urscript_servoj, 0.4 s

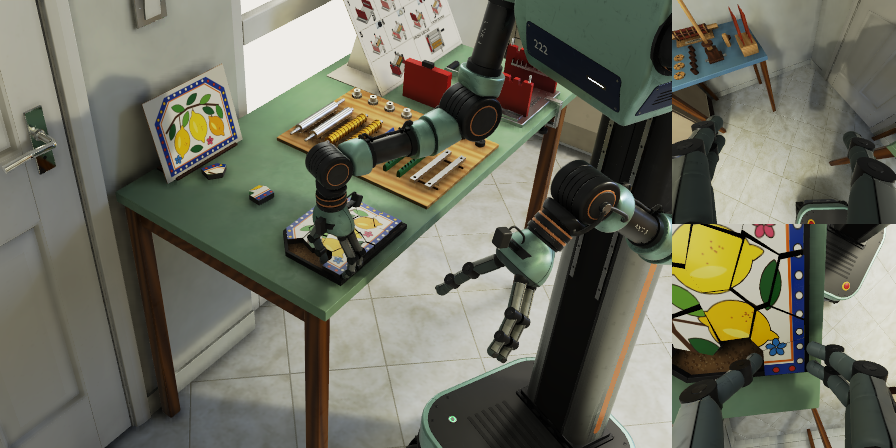R joints 7 -2 83 1 -93 -114, 443 -206 29, -5 6 -100, -40 91 8, 48, tips 0 -33 146, 12 33 147, -12 33 147. L joints -11 6 140 3 -83 89, 470 250 298, 71 1 -70, -6 -100 -7, 126, tips 0 75 145, 12 -74 147, -12 -74 147. Torso joints 859. Base. Camera 1039 883 1130, -37 -68 -63, -88 47 2
servoj([0.1172, -0.0436, 1.4508, 0.0191, -1.6162, -1.9826]) # right
rq_move(157) # right
set_thumb([0.000, -0.033, 0.146]) # right
set_index([0.012, 0.033, 0.147]) # right
set_middle([-0.012, 0.033, 0.147]) # right
servoj([-0.1958, 0.1045, 2.4448, 0.0502, -1.4525, 1.5540]) # left
rq_move(0) # left
set_thumb([0.000, 0.075, 0.145]) # left
set_index([0.012, -0.074, 0.147]) # left
set_middle([-0.012, -0.074, 0.147]) # left
set_torso([0.859])
set_base([0.000, 0.000, 0.0000])

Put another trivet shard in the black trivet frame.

servoj([0.0978, -0.0520, 1.5155, -0.0107, -1.6385, -1.9842]) # right
rq_move(124) # right
set_thumb([0.000, -0.043, 0.146]) # right
set_index([0.012, 0.042, 0.147]) # right
set_middle([-0.012, 0.042, 0.147]) # right
servoj([-0.1968, 0.1062, 2.4457, 0.0511, -1.4521, 1.5555]) # left
set_base([0.000, 0.000, -0.0001])
